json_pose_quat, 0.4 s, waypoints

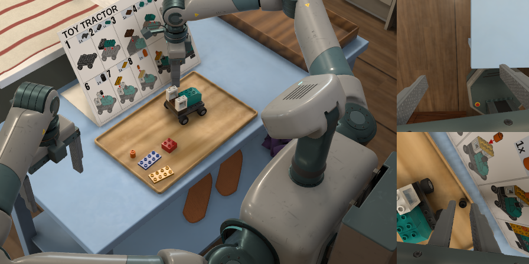R 659 -346 53, 0 0 -100, 69 -73 0, 26. L 517 252 248, 0 0 -100, 0 -100 0, 128. Camera -217 749 1358, 39 -55 -74, -79 -61 3
{"right": {"position": [0.659, -0.346, 0.053], "rotation": [0.001, 0.929, 0.370, 0.000], "gripper": 0.026}, "left": {"position": [0.517, 0.252, 0.248], "rotation": [0.000, -1.000, -0.001, 0.001], "gripper": 0.128}}

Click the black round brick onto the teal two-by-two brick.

{"right": {"position": [0.659, -0.346, 0.031], "rotation": [-0.002, 0.926, 0.377, -0.001], "gripper": 0.025}, "left": {"rotation": [0.000, -1.000, 0.000, 0.001]}}
